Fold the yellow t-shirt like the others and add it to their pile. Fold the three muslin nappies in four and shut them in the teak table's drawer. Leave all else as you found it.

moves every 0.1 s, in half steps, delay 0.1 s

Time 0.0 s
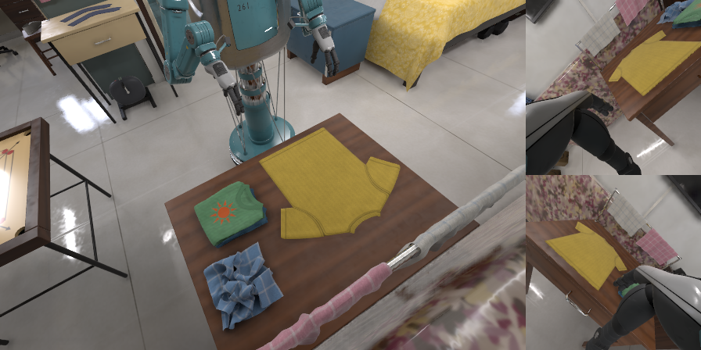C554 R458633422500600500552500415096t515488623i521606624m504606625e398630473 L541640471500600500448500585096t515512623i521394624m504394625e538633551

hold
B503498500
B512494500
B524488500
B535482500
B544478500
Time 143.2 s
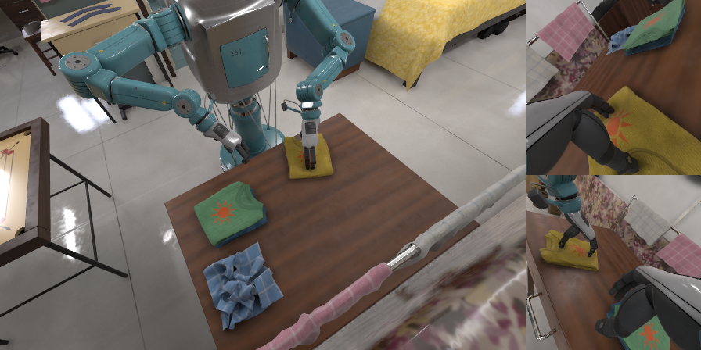C554 R461652377506599508581500442050t515515625i521579626m504579625e369582397 L520675390500600500499500600088t516504624i521401625m504401625e556627478

L493504493500526500500
L493504493499526502500
L492502494499526502500
L492504494500528500500t499497500i500500501
L492504494498528499500
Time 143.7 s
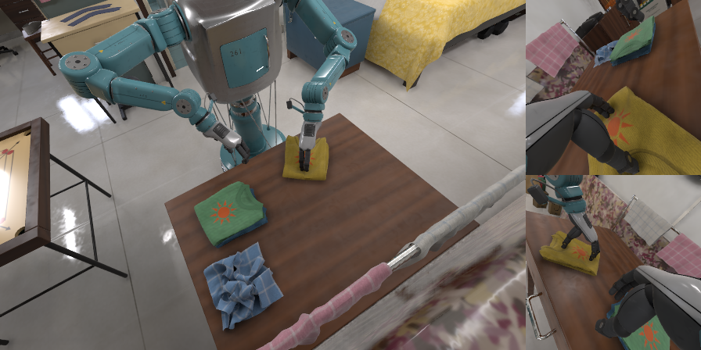C554 R461652377506599508581500442050t515515625i521579626m504579625e369582397 L518674388500600500522500598089t516505625i521401625m504401625e556624476

L492502494498528499500m500501500
L492504494500528500500t498498500e501486488
L490504493500526500500i501501500e497486486
L490502493500526500500
L491502496499526502500t499499501
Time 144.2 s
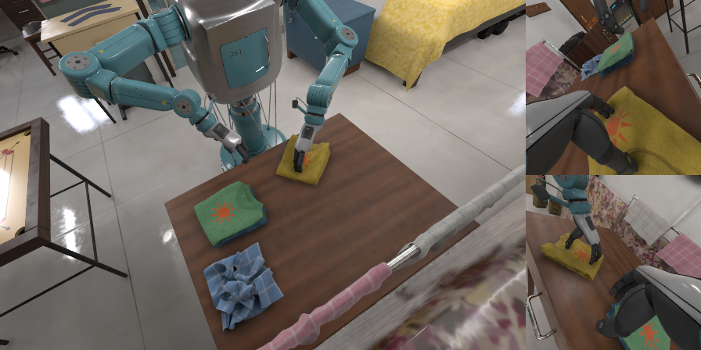C554 R461652377506599508581500442050t515515625i521579626m504579625e369583397 L515675386500600500544500590087t515504624i521402626m504402625e556621473

L493504495499526502500
L493504495500526500500i500499499
L492504497500524500500
L491504499500524500500
L490504500500522500500m500499500
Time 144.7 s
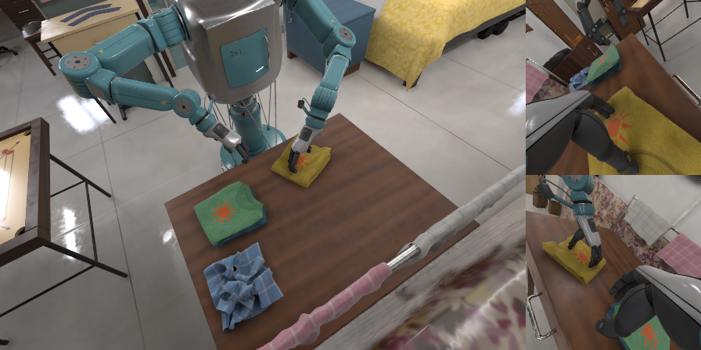C554 R461652377506599508581500442050t515515625i521579626m504579625e369583397 L513675385500600500563500578089t515505625i521402625m504402625e553619470

L489504502500522500500
L488504506499522502500t500497500
L487504508499520502500
L488504511500518500500m499500500
L486502510500518500500
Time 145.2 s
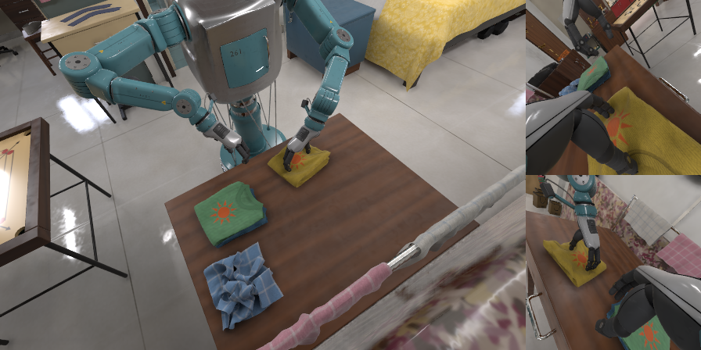C554 R461652377506599508581500442050t515515625i521579626m504579625e369583397 L510675387500600500576500565088t514505624i521401625m504401625e551619468

L488502511500516500500i501500501
L489504509501516503500t502498500
L489504509501514503500t502499500
L490504508500512500500m501500500
L494504505500508500500t502499500
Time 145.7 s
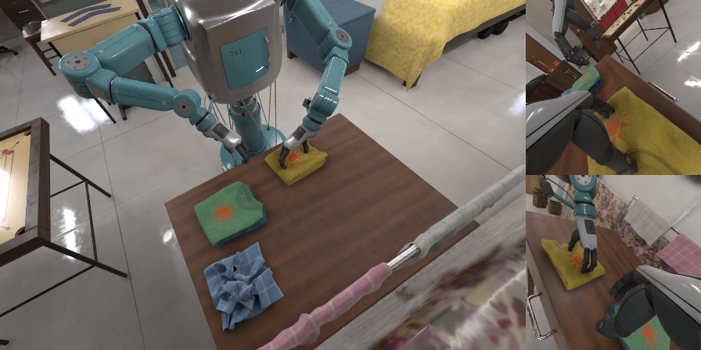C554 R461652377506599508581500442050t515515625i521579626m504579625e369583397 L508675389500600500584500554088t514504624i521401626m504401625e550619467

hold
Lt503499501
hold
Lt502500501i500500499
hold
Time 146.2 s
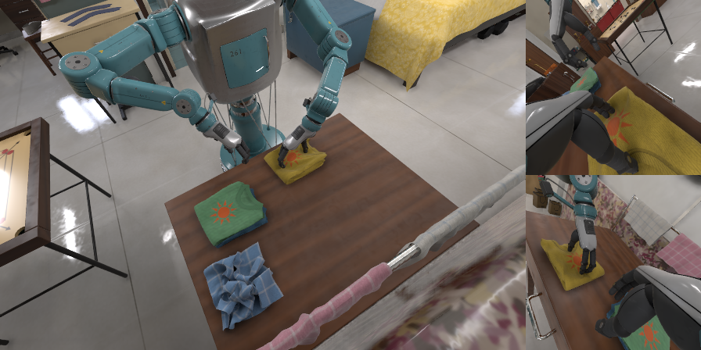C554 R461652377506599508581500442050t515515625i521579626m504579625e369583397 L507674389500600500585500552088t515504624i522402626m504401625e549619467

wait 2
Lt502500500
Li499500500
hold
Li500500501
hold
L499504502
Lt503500500
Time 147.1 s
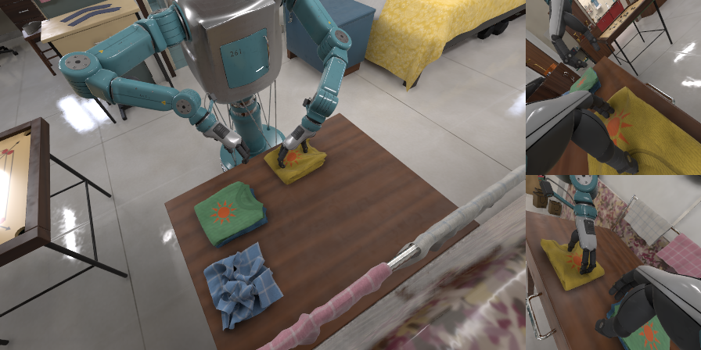C554 R461652377506599508581500442050t515515625i521579626m504579625e369583397 L507674389500600500585500552088t515505625i521401626m504401625e549619467

hold
hold
hold
hold
Lt501500500i500500499
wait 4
Lt501499500
hold
hold
Li501500501
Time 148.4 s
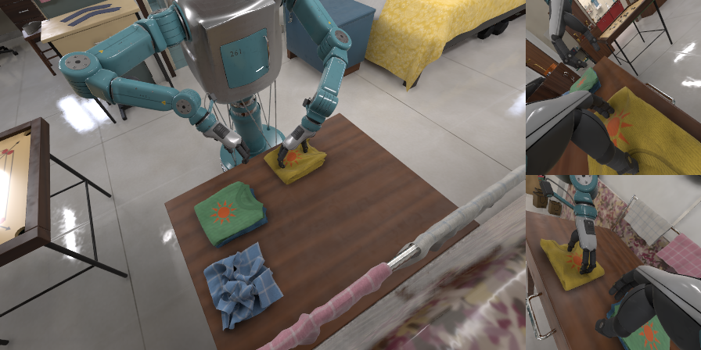C554 R461652377506599508581500442050t515515625i521579626m504579625e369583397 L507675389500600500585500552089t515505624i521402625m504401625e549619467

hold
hold
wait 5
Li500500499
hold
hold
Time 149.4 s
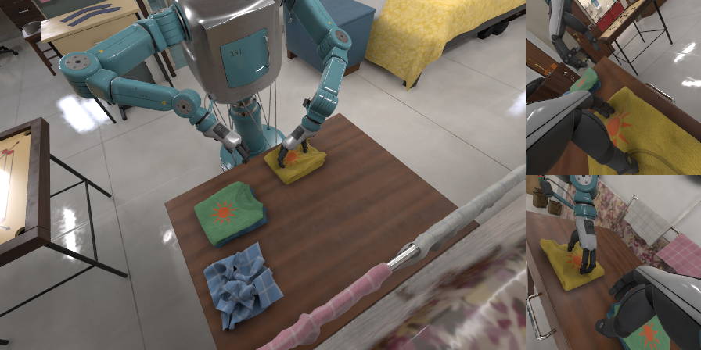C554 R461652377506599508581500442050t515515625i521579626m504579625e369583397 L507674389500600500585500552088t515505624i521402625m504401625e549619467

Lt501499501
hold
hold
Lt501499500
Li499500501
hold
